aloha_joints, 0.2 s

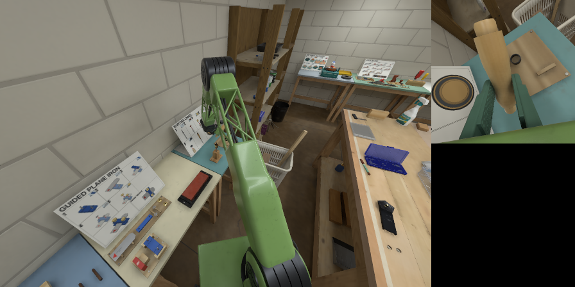R joints -7 54 101 -98 32 -24, 993 -14 128, 48 -47 -74, -80 -57 -17, 28. Torso joints 806. Base. Head -9 42. Camera 23 181 884, 74 -12 -67, -16 -99 0
[-0.121, 0.943, 1.763, -1.709, 0.556, -0.421, 0.27, 0.806, 0.000, 0.000, 0.000, -0.164, 0.729]

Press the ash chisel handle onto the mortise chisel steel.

[-0.154, 0.921, 1.872, -1.948, 0.700, -0.207, 0.00, 0.806, 0.000, 0.000, 0.000, -0.164, 0.729]
